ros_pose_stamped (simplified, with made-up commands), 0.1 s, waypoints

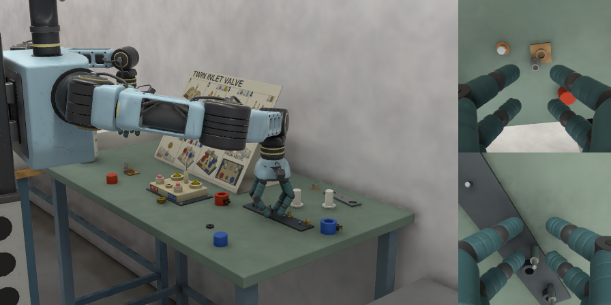R 510 -237 804, 0 0 -100, -94 34 0, 19, tips 19 -18 131, 19 18 131, -19 18 131, -19 -18 131. L 362 321 908, 0 0 -100, 0 -100 0, 26, tips 19 21 131, 19 -21 131, -19 -21 131, -19 21 131. Base. Camera -313 -1437 1354, 49 83 -27, 86 -51 -1
right_pose: {position: {x: 0.5104, y: -0.2373, z: 0.8035}, orientation: {x: 0.575, y: -0.818, z: 0.000, w: 0.002}}
right_gripper: {position: 0.0192}
right_thumb: {thumb_x: 0.0185, thumb_y: -0.0177, thumb_z: 0.1310}
right_index: {index_x: 0.0186, index_y: 0.0177, index_z: 0.1308}
right_middle: {middle_x: -0.0186, middle_y: 0.0177, middle_z: 0.1309}
right_ring: {ring_x: -0.0186, ring_y: -0.0175, ring_z: 0.1311}
left_pose: {position: {x: 0.3622, y: 0.3206, z: 0.9079}, orientation: {x: -1.000, y: 0.000, z: 0.001, w: 0.000}}
left_gripper: {position: 0.0256}
left_thumb: {thumb_x: 0.0186, thumb_y: 0.0209, thumb_z: 0.1309}
left_index: {index_x: 0.0186, index_y: -0.0209, index_z: 0.1313}
left_middle: {middle_x: -0.0186, middle_y: -0.0209, middle_z: 0.1313}
left_ring: {ring_x: -0.0186, ring_y: 0.0210, ring_z: 0.1312}
base: {forward: 0.0000, left: 0.0000, turn_left: 0.000}

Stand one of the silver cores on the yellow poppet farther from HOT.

right_gripper: {position: 0.0144}
right_thumb: {thumb_x: 0.0185, thumb_y: -0.0127, thumb_z: 0.1310}
right_index: {index_x: 0.0186, index_y: 0.0137, index_z: 0.1308}
right_middle: {middle_x: -0.0186, middle_y: 0.0127, middle_z: 0.1309}
right_ring: {ring_x: -0.0186, ring_y: -0.0125, ring_z: 0.1311}
left_pose: {position: {x: 0.3623, y: 0.3205, z: 0.9079}, orientation: {x: -1.000, y: 0.000, z: 0.001, w: 0.001}}
left_gripper: {position: 0.0252}
left_thumb: {thumb_x: 0.0186, thumb_y: 0.0211, thumb_z: 0.1310}
left_index: {index_x: 0.0186, index_y: -0.0211, index_z: 0.1315}
left_middle: {middle_x: -0.0186, middle_y: -0.0211, middle_z: 0.1315}
left_ring: {ring_x: -0.0186, ring_y: 0.0212, ring_z: 0.1314}
base: {forward: 0.0005, left: -0.0002, turn_left: 0.000}
